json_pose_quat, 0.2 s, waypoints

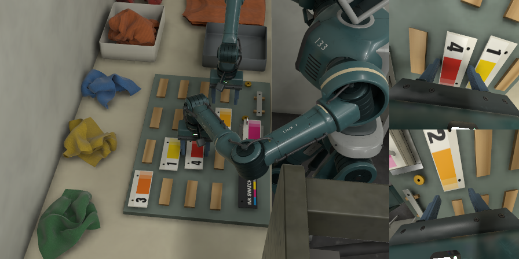R 364 -118 66, 0 -1 -100, 100 -4 0, 66. L 459 102 37, 1 1 -100, 100 -3 1, 66. Base. Camera 439 1241 1334, 1 -69 -72, -100 -4 2
{"right": {"position": [0.364, -0.118, 0.066], "rotation": [0.001, 0.721, 0.693, -0.003], "gripper": 0.066}, "left": {"position": [0.459, 0.102, 0.037], "rotation": [0.001, -0.716, -0.698, -0.006], "gripper": 0.066}, "base": [0.000, 0.000, 0.000]}

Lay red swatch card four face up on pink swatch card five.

{"left": {"position": [0.460, 0.102, 0.037], "rotation": [0.001, -0.715, -0.699, -0.006], "gripper": 0.052}}
